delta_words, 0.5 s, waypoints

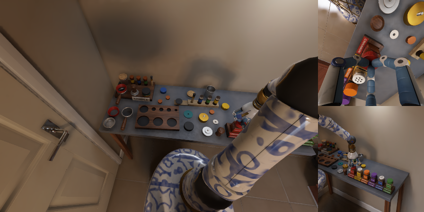R 428 591 320, 0 100 0, 12 0 99, 8, tips 0 -14 132, 10 5 132, -9 5 132. Base. Camera 1519, 0 81 58, 100 0 0

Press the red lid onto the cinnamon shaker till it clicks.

R down 18 away 1 tipaway 0 close 8t500506500i495497500m505497500 B500500500
